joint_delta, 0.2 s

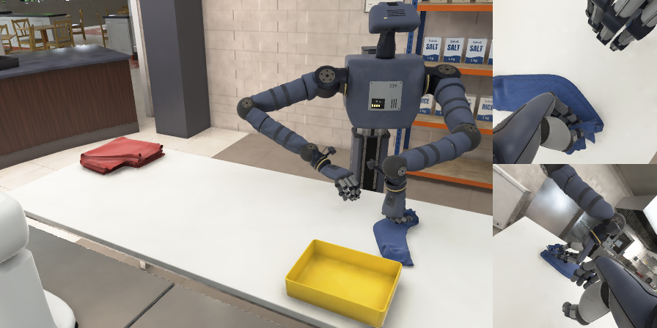R joints 40 73 -82 128 -18 -13 76, 410 -146 57, 31 35 -88, 59 65 47, 38, tips 15 20 124, 21 73 126, 4 73 125, -13 74 122, -28 76 109. L joints 68 3 -83 64 70 -99 9, 482 18 32, -47 61 -63, -39 50 77, 0, tips 15 -37 124, 22 -52 126, 4 -51 126, -13 -47 122, -27 -49 109. Torso joints 692. Base. Camera 1762 -345 783, -91 -12 -41, -11 99 -4

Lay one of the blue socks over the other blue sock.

R500500501500500500500499t500500500i500500500m500500500l500500500 L499499502496499505497500t507457475i496528485m502514491r500500500l500500500 B500500500
